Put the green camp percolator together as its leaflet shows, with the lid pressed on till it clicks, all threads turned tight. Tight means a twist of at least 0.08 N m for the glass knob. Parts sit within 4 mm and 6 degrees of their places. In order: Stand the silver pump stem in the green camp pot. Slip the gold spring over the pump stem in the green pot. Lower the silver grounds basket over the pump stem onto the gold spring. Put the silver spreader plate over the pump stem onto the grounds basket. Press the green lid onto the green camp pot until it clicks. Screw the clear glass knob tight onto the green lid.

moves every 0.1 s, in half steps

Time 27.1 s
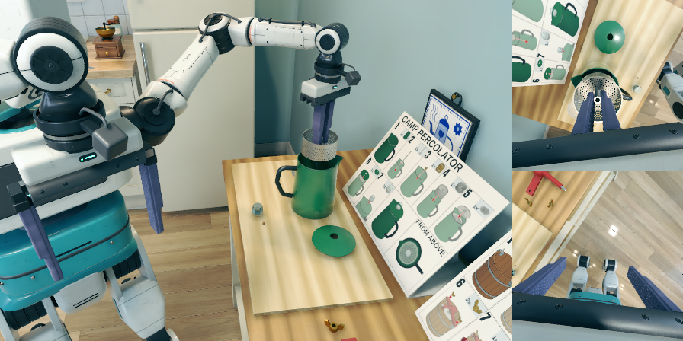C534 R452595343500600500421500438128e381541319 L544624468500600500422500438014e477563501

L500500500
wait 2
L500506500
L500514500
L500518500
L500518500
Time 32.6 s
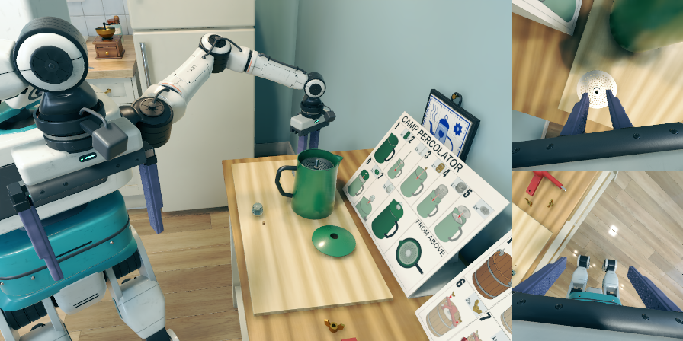C534 R451595343500600500421500438128e381541319 L544669512500600500422500438036e473578509

L504532499
L502528498
L502522500
L500514500
hold
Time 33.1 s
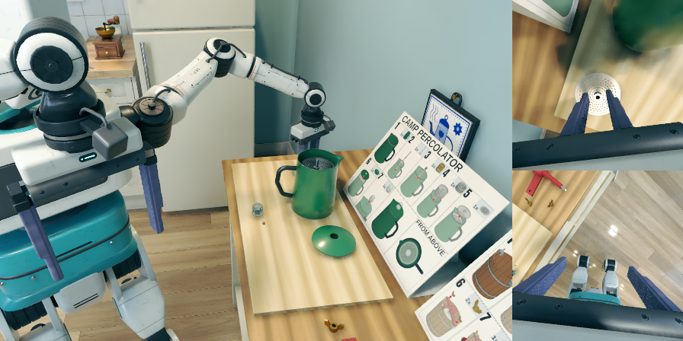C534 R452595343500600500421500438128e381541319 L545676512500600500422500438036e475580509

L500502500
hold
hold
L500500500500500500474
hold
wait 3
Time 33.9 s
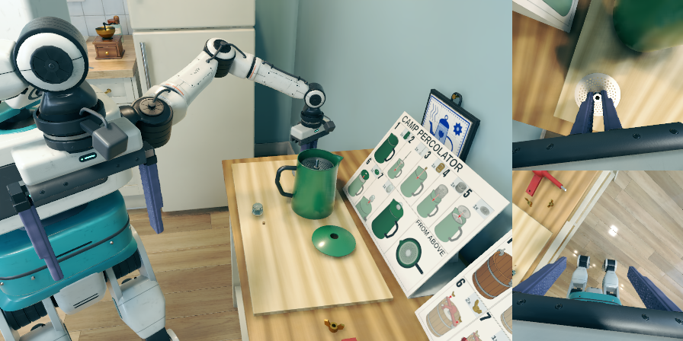C534 R452595343500600500421500438128e381541319 L545676512500600500422500438016e475581509

hold
L500498500
L500486500
L500472500
L500454500
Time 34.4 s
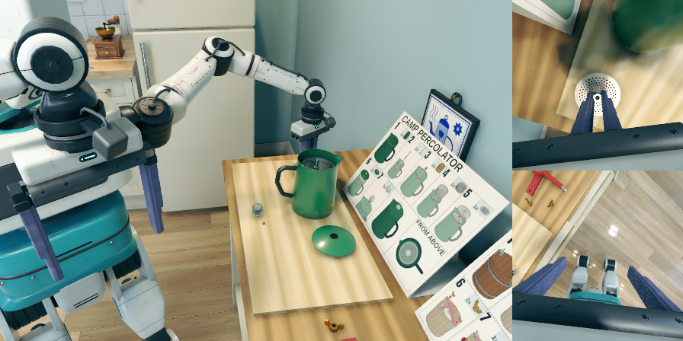C534 R452595343500600500421500438128e381541319 L545672512500600500422500438015e474579509

L500438500
L498420500
L499408496
L500404488
L499406478
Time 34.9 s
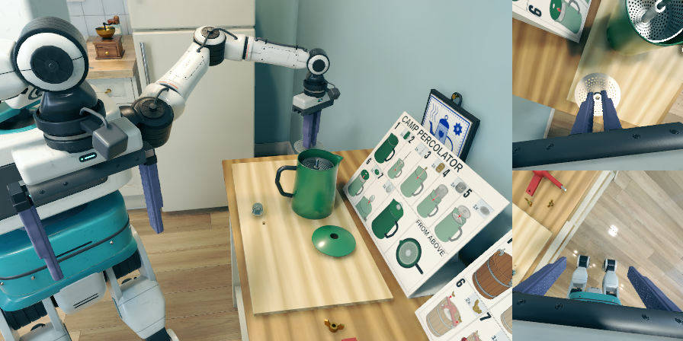C534 R452595343500600500421500438128e381541319 L545648510500600500422500438015e470573509

L499412464
L499418449e500466488
L499430435e502468486
L499442423e506476487
L500456415e512482486
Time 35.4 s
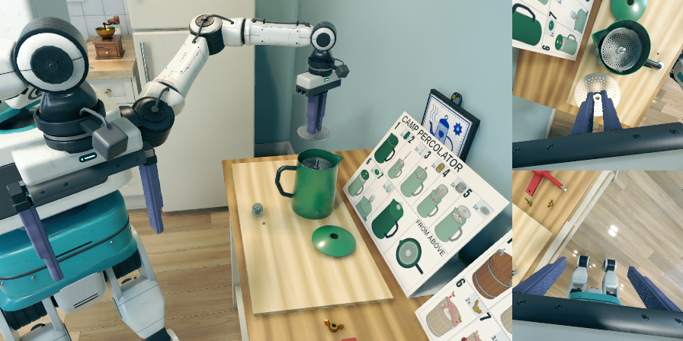C534 R452595343500600500421500438128e381541319 L544628493500600501422501438015e470564505

L499470409
L499484405
L499496407
L498508429
L501514454
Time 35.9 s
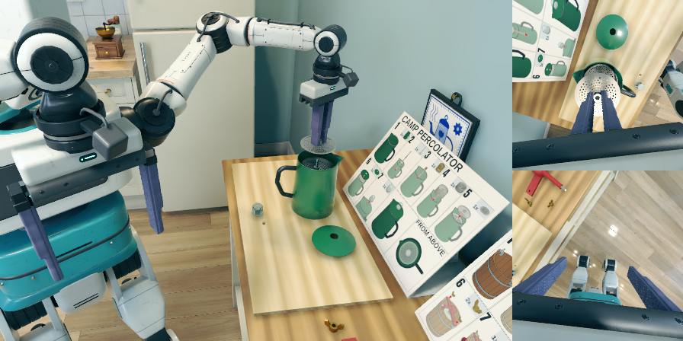C534 R452595343500600500421500438128e381541319 L544626470500600501422500438015e475562502

L501516476
L500514488
L499508496
L500504500
hold
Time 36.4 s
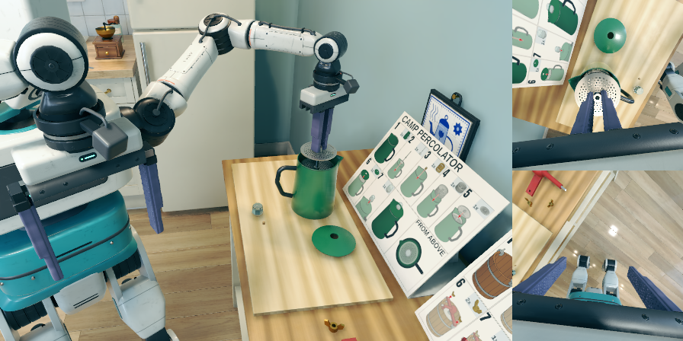C534 R452595343500600500421500438128e381541319 L544629468500600500422500438015e477563501

hold
L500508500
L500518500
L500524500
L500522500
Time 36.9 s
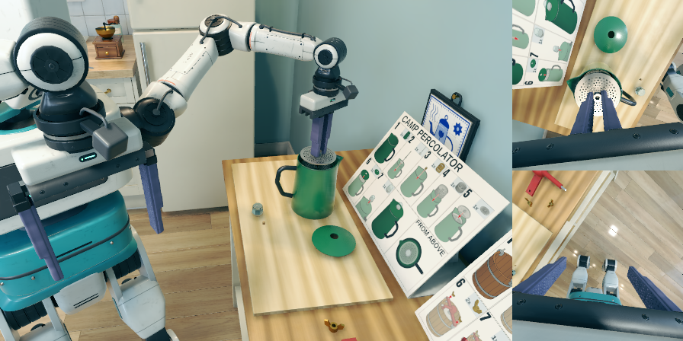C534 R452595343500600500421500438128e381541319 L544633468500600500422500438015e477564502

L500518500
L500516500
L500516500
L500516500
L500516500
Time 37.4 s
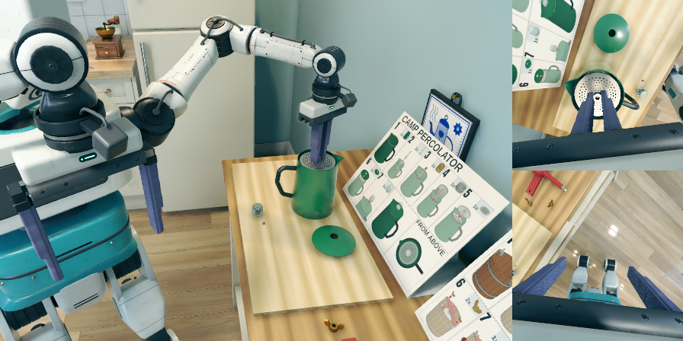C534 R452595343500600500421500438128e381541319 L544637468500600500422500438015e477565502

L500516500
L500516500
L500514500
L500508500
hold
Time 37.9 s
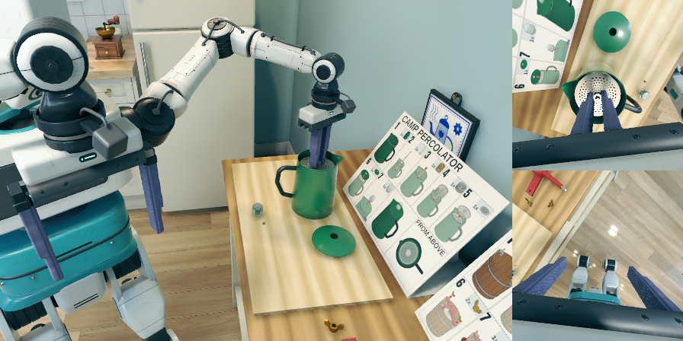C534 R452595343500600500421500438128e381541319 L544641468500600500422500438015e478565502

hold
L500500500500500500540
L500500500500500500540
L500500500500500500540
L500500500500500500533
hold
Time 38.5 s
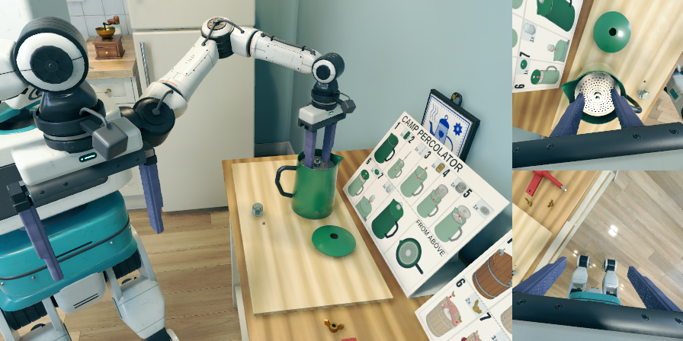C534 R452595343500600500421500438128e381541319 L544641468500600500422500438055e478565502

hold
hold
hold
L500496500
L500480500
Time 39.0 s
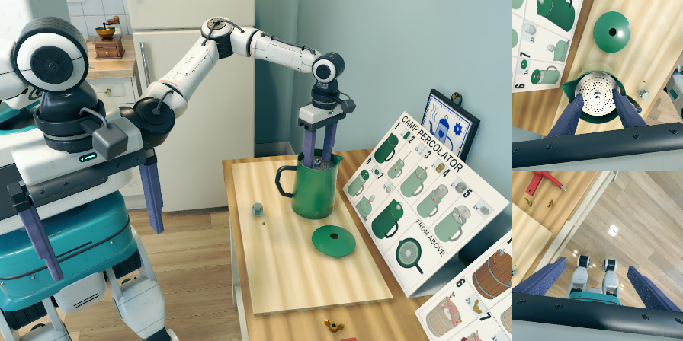C534 R452595343500600500421500438128e381541319 L544640468500600500422500438061e478565502

L500462498
L501454492500498500500
L505454482500496500500
L509462465500494500500
L513474449500494500500e531494478
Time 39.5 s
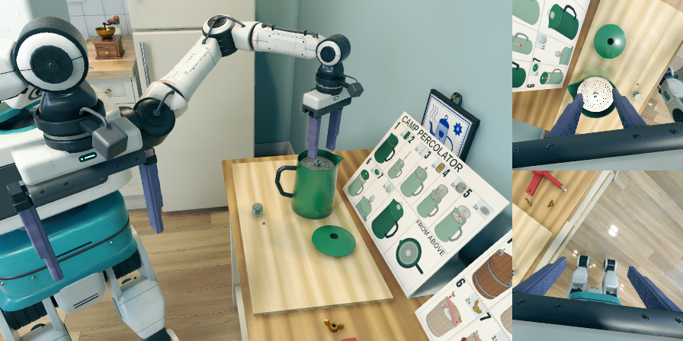C534 R451595343500600500421500438128e381541319 L545628462500600500424500435061e479564500

L516492432500490500500e542500472
L520508420500488500500e551510469
L520528418500486500500
L519544422498484500500
L518560430498486500500
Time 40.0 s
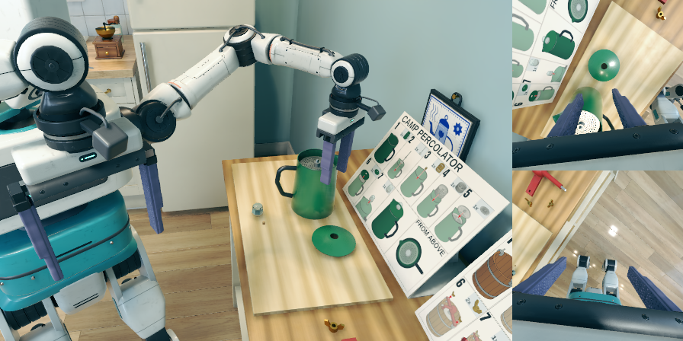C534 R452595343500600500421500438128e381541319 L551635441500600500433500426061e493567492

L517570440498486500500
L513580451498486500500
L509584463500486498500
L505576477500490498500
L502564486498494500500
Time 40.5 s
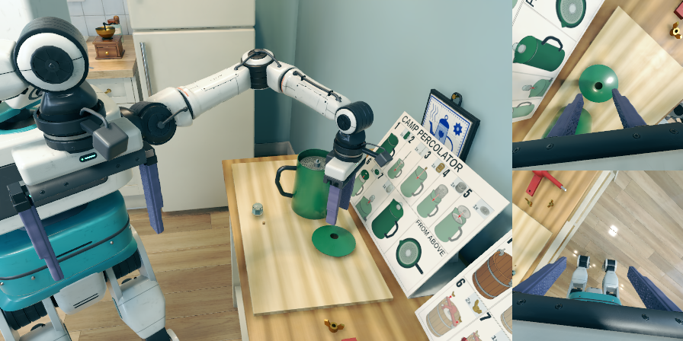C534 R452595343500600500421500438128e381541319 L553656431500600500442500419061e503580486

L501548494498496500500
L502534498
L500516500500498500500
L500504500
hold
hold
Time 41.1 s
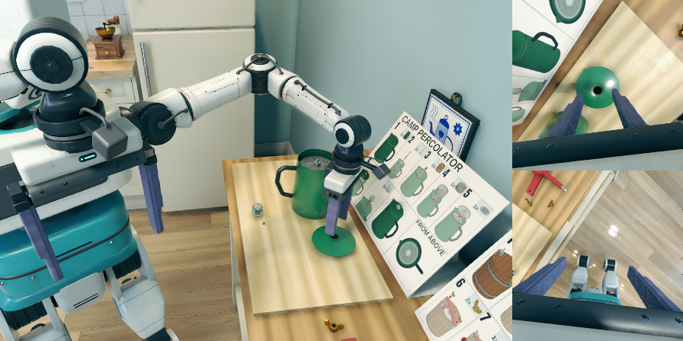C534 R452595343500600500421500438128e381541319 L553663430500600500444500417061e504584486

L500506500500500500540
L500516498500500500540
L500524498500500500540
L502528500500500500540
L500530500500500500540
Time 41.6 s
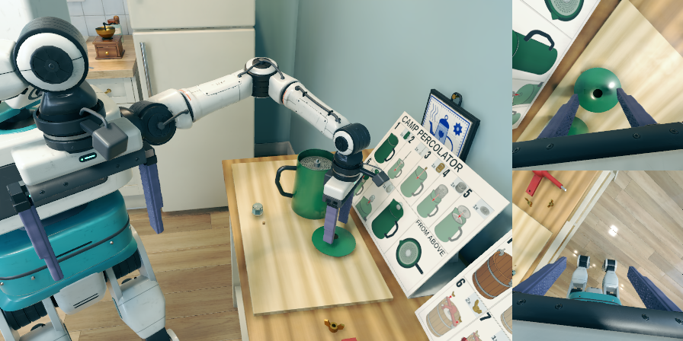C534 R452595343500600500421500438128e381541319 L553668430500600500444500417090e505586485

L500532500500500500540
L500530500500500500528
L500526500
L500520500
L500516500
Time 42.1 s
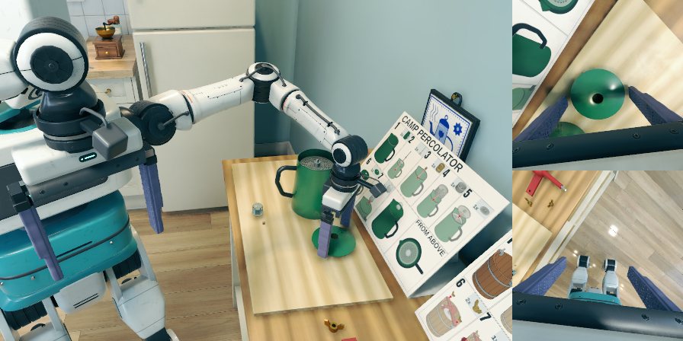C534 R452595343500600500421500438128e381541319 L553675430499600500444500417128e506589485

L500512500
L500508500
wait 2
L500500500
hold
L500500500500500500460
L500500500500500500460
L500500500500500500460
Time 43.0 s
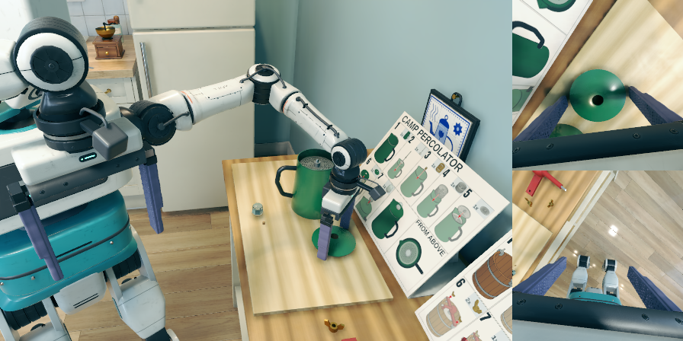C534 R452595343500600500421500438128e381541319 L553677430500600500444500417128e506590485

hold
L500500500500500500490
L500500500500500500490
L500498500500500500490
L500486500
L500470500
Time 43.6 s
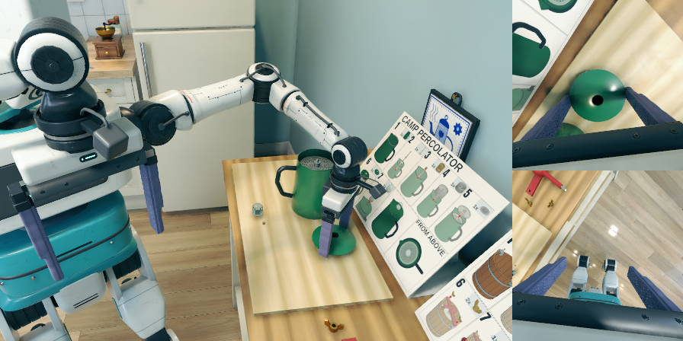C534 R452595343500600500421500438128e381541319 L553675430500600500444500417113e506589485

L500448500
L500430498
L500412500e492464503
L500400502e492462501
L497396504e489470505
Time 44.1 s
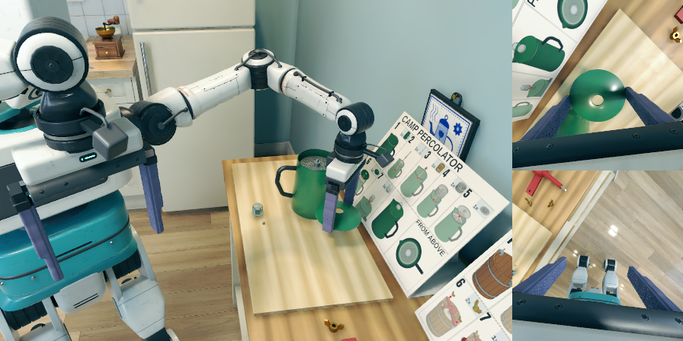C534 R452595343500600500421500438128e381541319 L553652430500600500444500417113e504581486

L497396510500498500500
L494402525500494500500
L490410543500494500500
L485428563500494500500
L481446578502494500500
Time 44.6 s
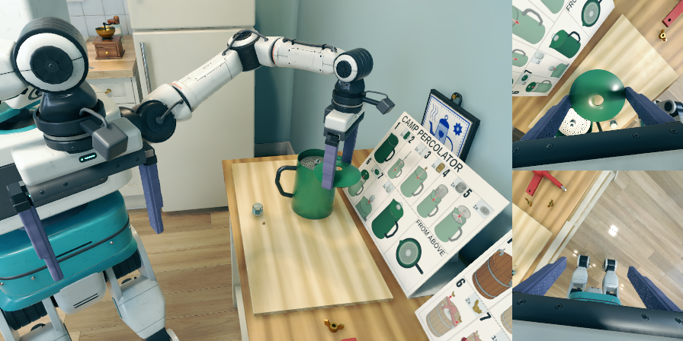C534 R452595343500600500421500438128e381541319 L551628441500600499448500415113e496570490

L477468592502494502500
L476484598502494502500
L479498588500494500500
L483508574
L486510553502498500500
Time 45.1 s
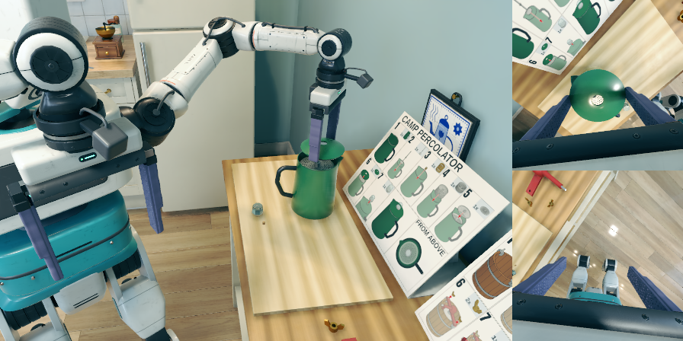C534 R452595343500600500421500438128e381541319 L545626465500600499452499413113e480565501

L491508535
L495504518
hold
hold
L500512498
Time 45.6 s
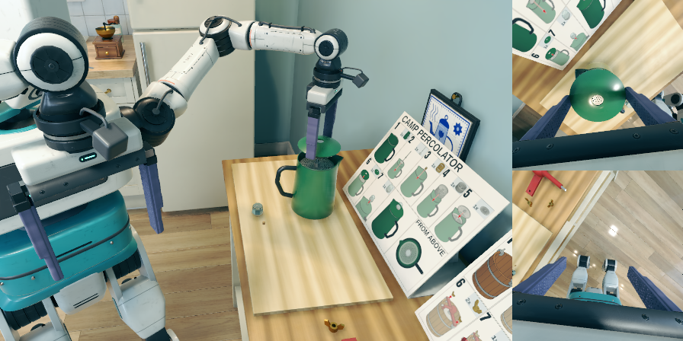C534 R452595343500600500421500438128e381541319 L544627468500600500452500412113e477564502

L500526498
L502530500
L500528500
L500522500
L500516500
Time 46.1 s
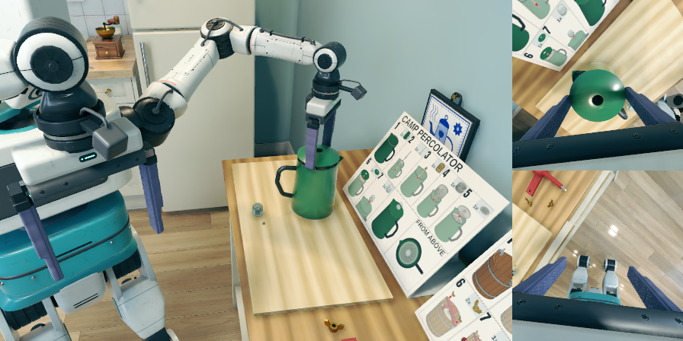C534 R452595343500600500421500438128e381541319 L544635468500600500452500412113e477566503

L500514500
L500514500
L500514500
L500512498
L500516500
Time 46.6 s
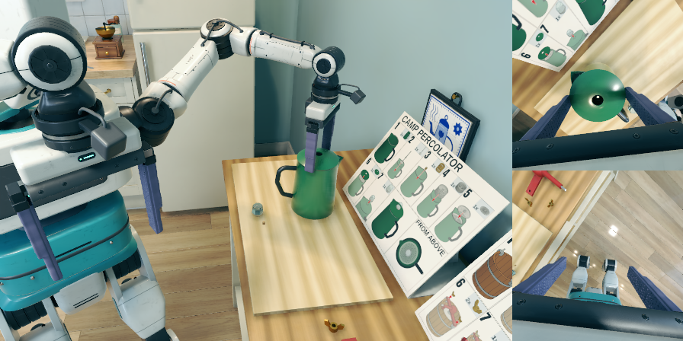C534 R451595343500600500421500438128e381541319 L544637468500600500452500412113e478566503

L500520500
hold
hold
hold
L500506500
L500496500
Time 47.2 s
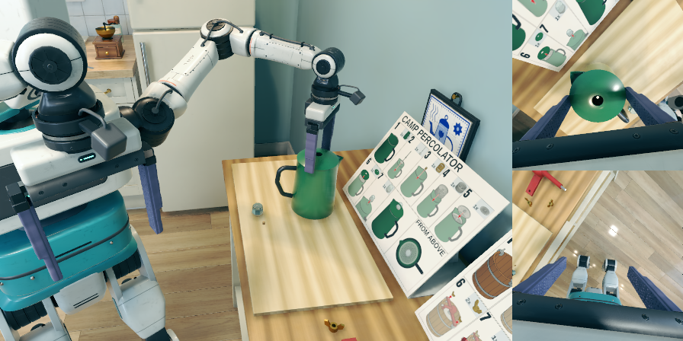C534 R451596343500600500421500438128e381541319 L544638468500600500452500412113e477567503

L500490500
L500488500
hold
hold
hold
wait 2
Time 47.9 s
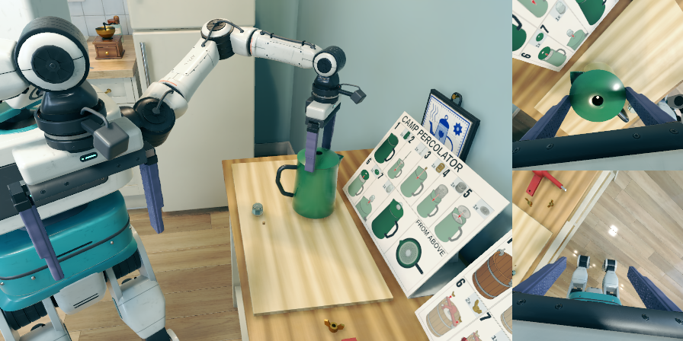C534 R452595343500600500421500438128e381541319 L544637468500600500452500412113e477566503

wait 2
L500498500
L500502500
L498504498
L498502498
L498502500
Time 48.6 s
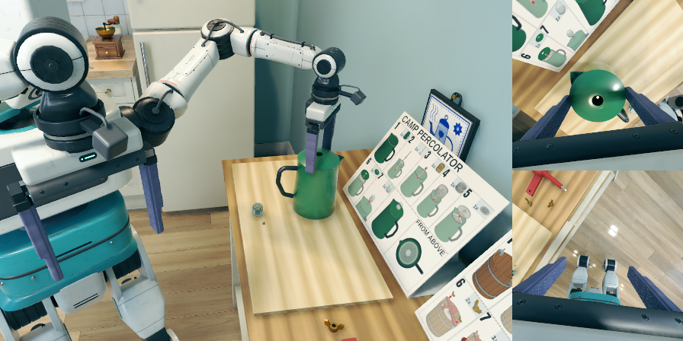C534 R452595343500600500421500438128e381541319 L545638468500600500452500412113e478566503

hold
hold
L498504500500500502515
hold
hold
L496502501
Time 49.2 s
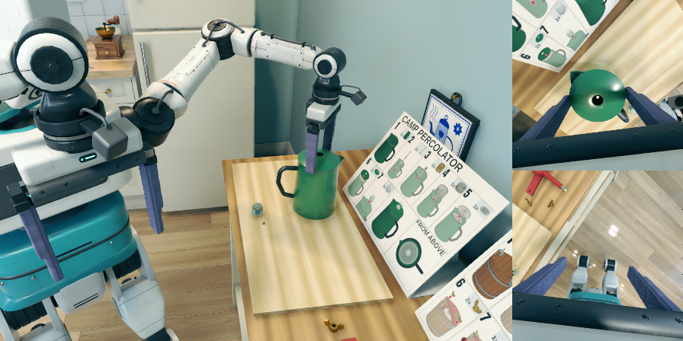C534 R452595343500600500421500438128e381541319 L544638468500600500452500412125e478567503

hold
hold
L500498500
L500482500
L498462500500498500500
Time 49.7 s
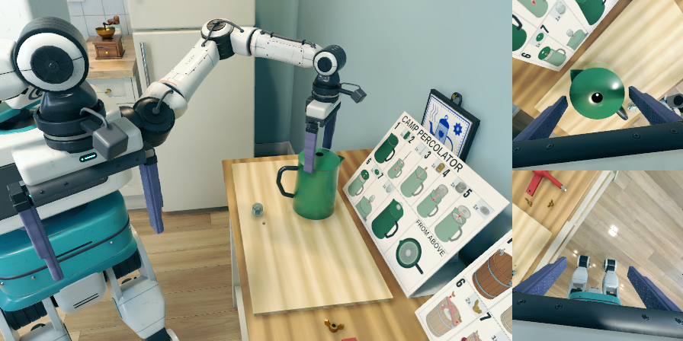C534 R452595343500600500421500438128e381541319 L544635468500600500452500412128e478566503

L490456497500492500500
L479460493500488500500
L461470490500482500500e467474503
L441482486500474500500
L424498481500464500500
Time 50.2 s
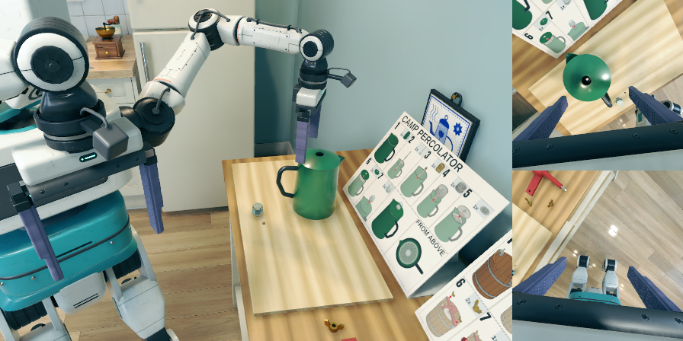C534 R452595343500600500421500438128e381541319 L533627465500600500469500405128e471561503

L414514480500456500500e439494520
L412530479500450502500e447522529
L416544480498448502500e459548535
L424556481498450502500e469562534
L432566482500452502500e474550525
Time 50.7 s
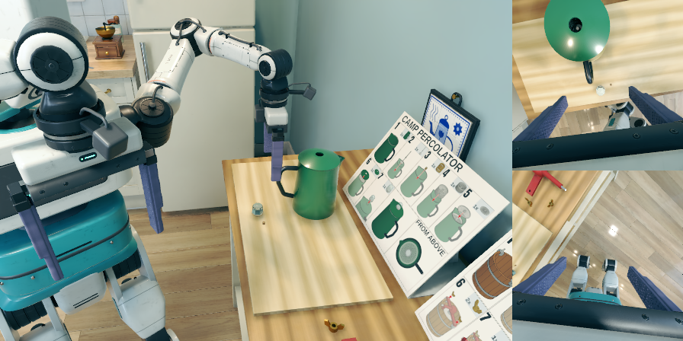C534 R452595343500600500421500438128e381541319 L511638459500600500515500401128e457568511

L447576486500456502500e480524511
L463582491500464500500
L479578495500476500500
L492566497500488502500
L500550498
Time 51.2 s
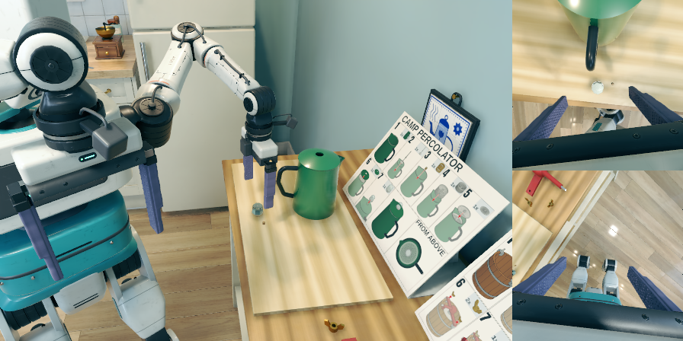C534 R452595343500600500421500438128e381541319 L504659457499600500539500408128e456571512

L500534500
L500516502
hold
hold
L500512500500500500460
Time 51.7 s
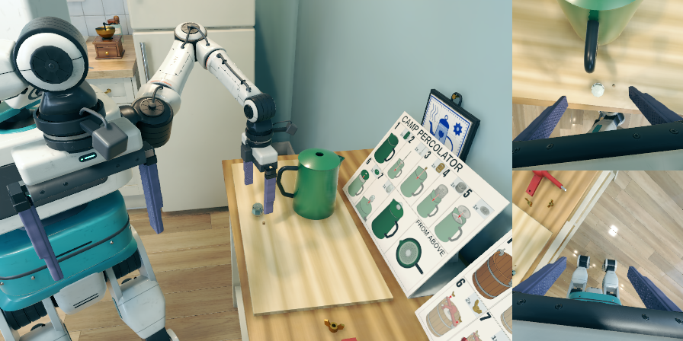C534 R452595343500600500421500438128e381541319 L504662458500600500539500408128e457571512

L500526500500500500460
L500534500500500500460e514510500
L500536500e514512500
L502532498
L500526500500500498460
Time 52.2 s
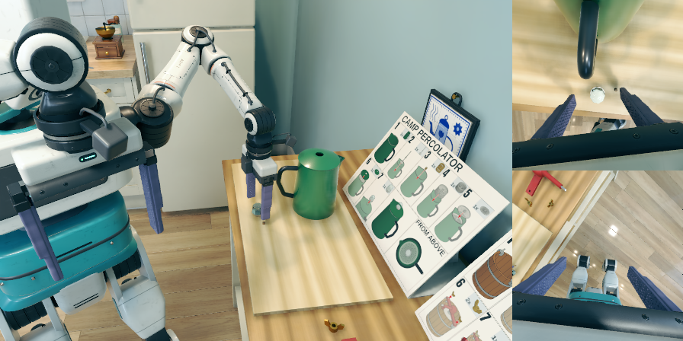C534 R452595343500600500421500438128e381541319 L504671457500600500539500408081e461573511

L500518500500500498460
L500512500500500500476
hold
hold
hold
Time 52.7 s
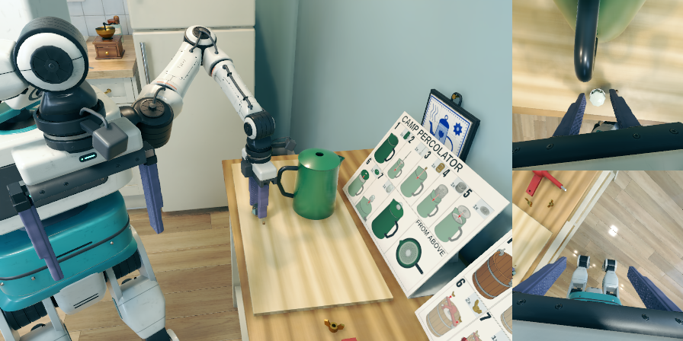C534 R452595343500600500421500438128e381541319 L504673458500600500539500408050e463573511

L500500500500500500460
L500500500500500500460
L500500500500500500469
hold
L500498500
L500488500
L500472500
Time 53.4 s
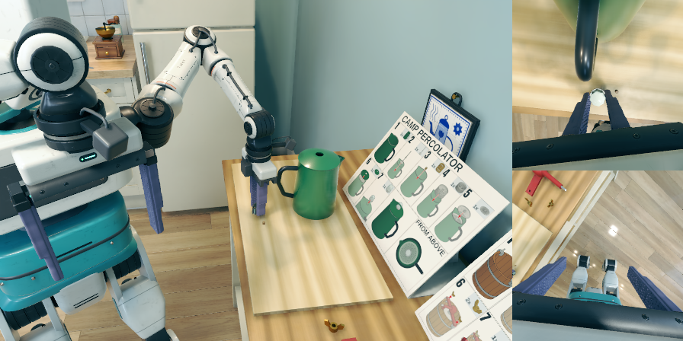C534 R452595343500600500421500438128e381541319 L504672458500600500539500408031e462573511

L500454500
L500436500e471494506
L500420500500494500500e469492504
L502408500500486500500e471490502
L510404503500470502500e484492500
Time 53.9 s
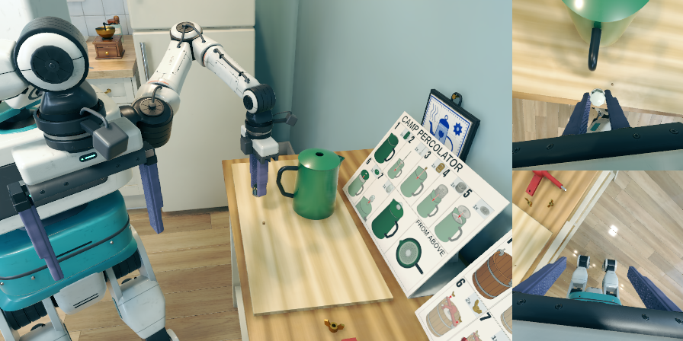C534 R452595343500600500421500438128e381541319 L504653458501600500543500410031e454570512

L521404505500452502500e502506502
L535410507500440500500e516502498
L547416511500434500500e524482489
L559426514500432500500
L568438516500430500500
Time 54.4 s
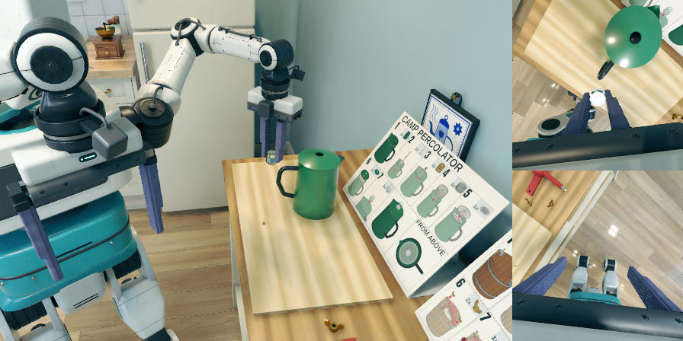C534 R451595343500600500421500438128e381541319 L514629460500600500584500446031e458567510

L578450517500428500500
L586460520500430500500
L592474521500438498500
L590488523500446498500
L570502518502462498500e540488475
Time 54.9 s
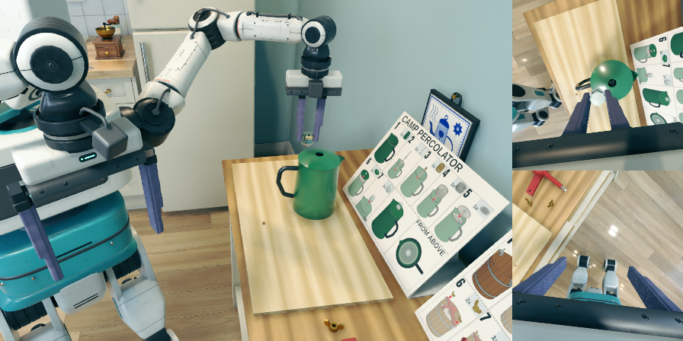C534 R452595343500600500421500438128e381541319 L535620465499600499600501500031e473560502

L547512513503478496500
L525514508501488496500
L512514504500494498500
L506508501500498500500
hold
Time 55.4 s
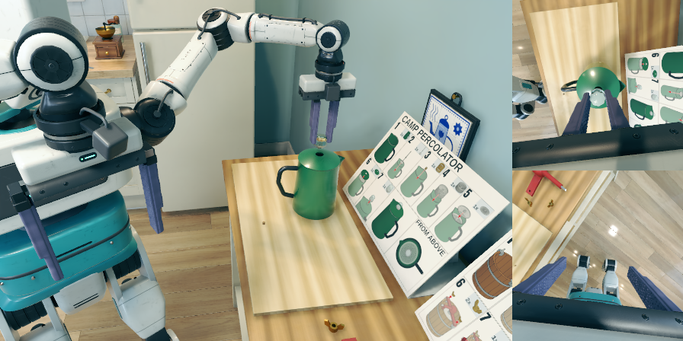C534 R452595343500600500421500438128e381541319 L545623468500600500598500518031e477560500

L500500500500500500500
hold
L500502500
L500508500
L500516500
L500520500
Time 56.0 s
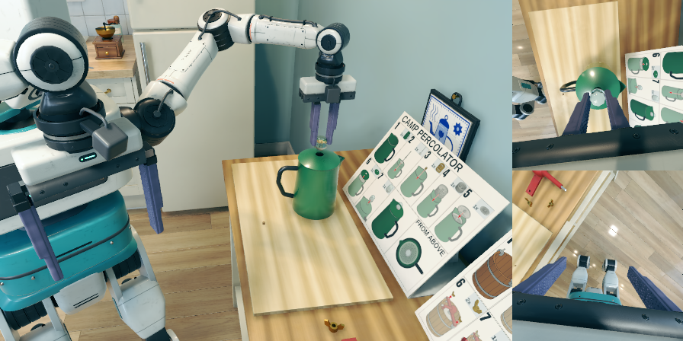C534 R452595343500600500421500438128e381541319 L545624468500600500598500518031e477560500

L500520500
L500514500
L500512500
L500510500
L500510500
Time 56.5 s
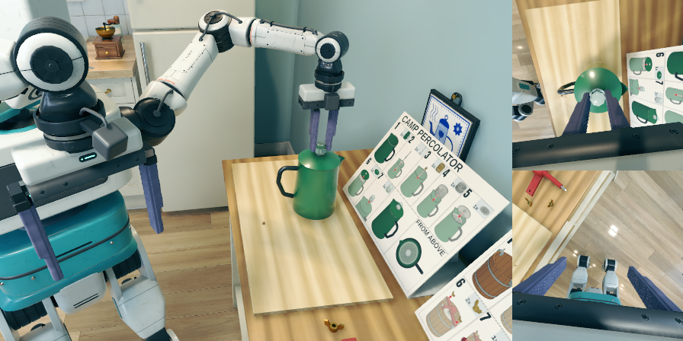C534 R452595343500600500421500438128e381541319 L545629468500600500598500518031e477561500

hold
hold
hold
L500506498500510500500
L498510498500528500500
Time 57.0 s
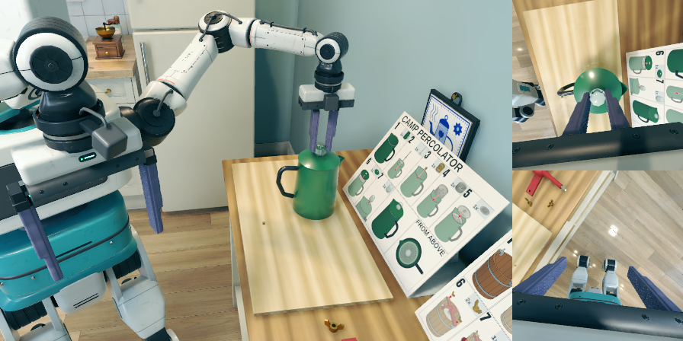C534 R451595343500600500421500438128e381541319 L545629468500600500599500512031e477561500

L500510498500558500500
L500510498500588500500
L498510498500600500500
L498510498500602500500
L498510498500604500500
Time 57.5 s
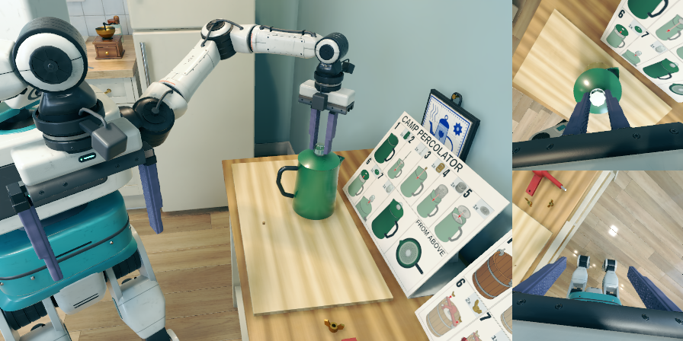C534 R451595343500600500421500438128e381541319 L545629468500600500582500442031e478567502

L500510498500604500500
L500510498500602500500
L500510498500602500500
L500510500500604500500
L498510500500604500500
